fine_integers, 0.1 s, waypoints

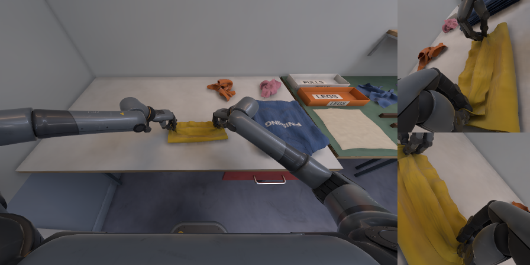R 582 -102 829, 0 0 -100, 84 54 0, 0, tips 17 47 120, 25 59 125, 6 58 124, -13 54 121. L 568 143 833, 5 -8 -100, -61 79 -9, 0, tips 16 -49 120, 24 -57 124, 6 -59 125, -13 -53 121. Base. Head 0 52. Camera 126 0 1359, 62 0 -78, 0 -100 0
58249,-10179,82891,15111,27519,69,0,1662,4686,12017,2454,5862,12470,560,5837,12401,-1318,5387,12090,56782,14310,83314,-10068,29455,-1387,0,1642,-4875,11951,2435,-5654,12431,560,-5919,12549,-1309,-5290,12110,0,0,0,15,9009

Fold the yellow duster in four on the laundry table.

58399,-10452,82720,15100,27494,2,114,1719,3629,12178,2498,6046,12374,560,6237,12396,-1405,6344,12095,56777,14626,83089,-10136,29434,-1343,132,1690,-3593,12197,2484,-5987,12378,560,-6243,12383,-1392,-6104,12067,-2,0,1,44,9002
